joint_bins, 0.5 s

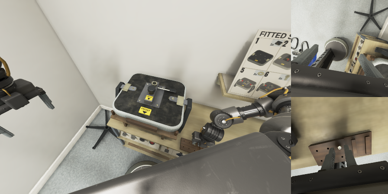R joints 64 71 -124 131 -43 -41 -12, 211 -399 49, 0 0 -100, -56 -83 0, 26. L joints 145 38 -127 130 -74 38 -135, 377 313 453, -11 12 -99, 81 -57 -16, 110. Torso joints 810. Base. Head -15 50. Camera 125 -20 751, 62 -17 -77, -26 -97 0

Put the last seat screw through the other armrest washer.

121 125 129 121 137 128 122 59 128 128 128 128 128 128 128 255 128 128 128 128 128 128
